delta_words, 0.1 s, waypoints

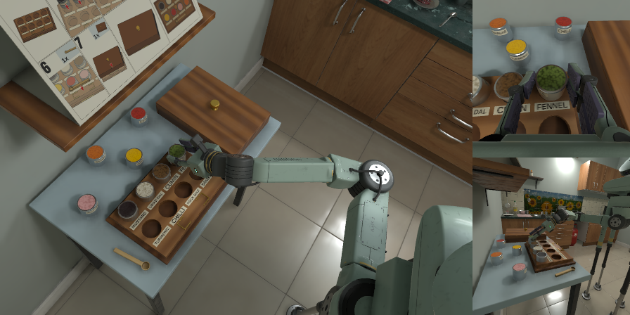R -48 933 537, -64 58 50, 61 0 79, 51. Base. Camera 1775, 11 86 49, 99 -13 0

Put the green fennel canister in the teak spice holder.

R down 16 cw 1 close 9 B500500500
